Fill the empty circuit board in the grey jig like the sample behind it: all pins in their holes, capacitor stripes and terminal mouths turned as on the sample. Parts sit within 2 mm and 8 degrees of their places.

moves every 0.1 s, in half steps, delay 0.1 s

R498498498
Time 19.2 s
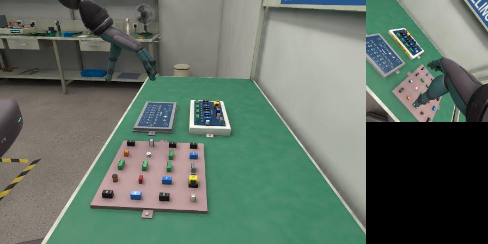C526 R463547416500600500596500527096t515488623i521606624m504606625r487607622l472604602e364454378

R498494498
R498482498e500482500
R500462500e500464500
R500444500e498450500
R500434498e496446496
R498436498e496446498
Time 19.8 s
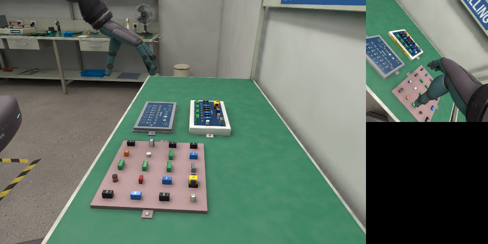C526 R463542416500600500596500527096t515488623i521606624m504606625r487607622l472604602e364450378

R498440498e498444498
R498442498e500444500
R498444498e502444500
R498454498e504444504
R498470498e506456505
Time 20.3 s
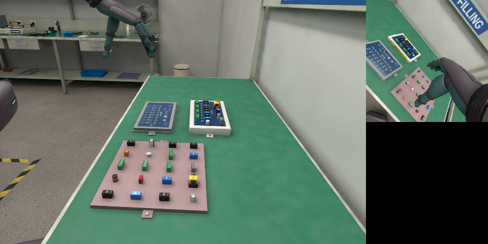C526 R463530416500600500596500527096t515488623i521606624m504606625r487607622l472604602e363439377

hold
hold
R500498498
hold
hold
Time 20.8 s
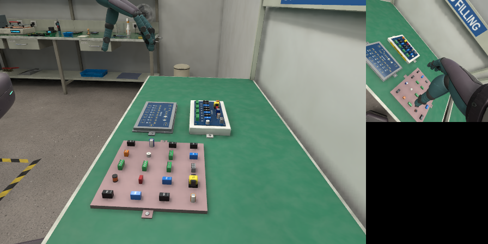C526 R463526416500600500596500527096t515488623i521606624m504606625r487607622l472604602e364434378

B500502497
B500510485
B500522468
B501533451
B501541441
B502545435
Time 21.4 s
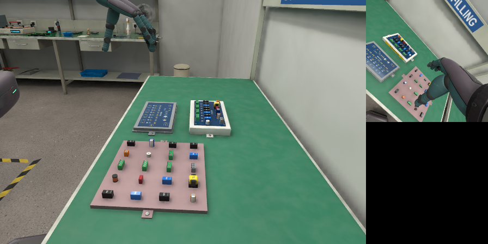C526 R464526413500600500598500519096t515488623i521606624m504606625r487607622l472604602e362434385

B502544435
B502539441
B501531453
B500521468
B500509486
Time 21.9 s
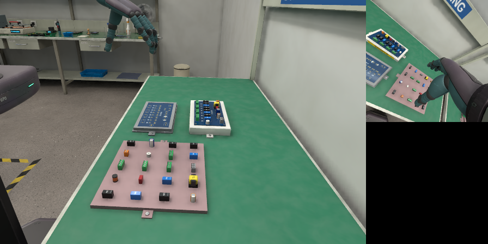C526 R466526410500600500600500497096t515488623i521606624m504606625r487607622l472604602e360434403

hold
hold
hold
hold
hold
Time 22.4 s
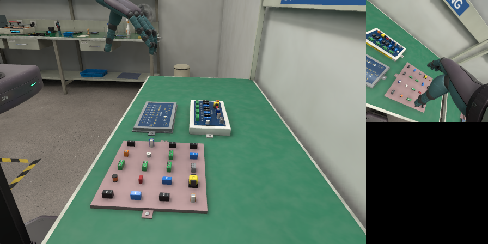C526 R466526408500600500600500495096t515488623i521606624m504606625r487607622l472604602e360434405

hold
hold
hold
Ri499500500m500495500r500499500
Ri497500500m500471496r500482501l500495503
Ri495500500m501447477r501452490l503467506
